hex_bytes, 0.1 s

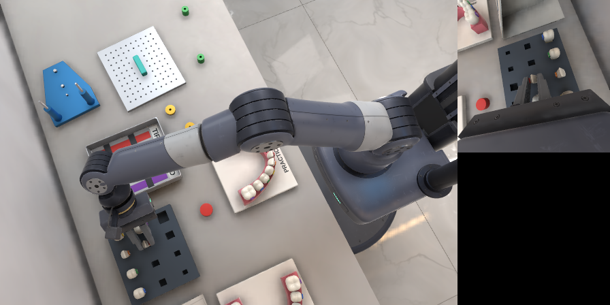R -193 952 57, 25 80 -55, -91 1 -41, 17. Base. Camera 1868, 0 96 27, 100 0 0

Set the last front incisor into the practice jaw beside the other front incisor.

86A79B74B80680C7F4FFF800800800
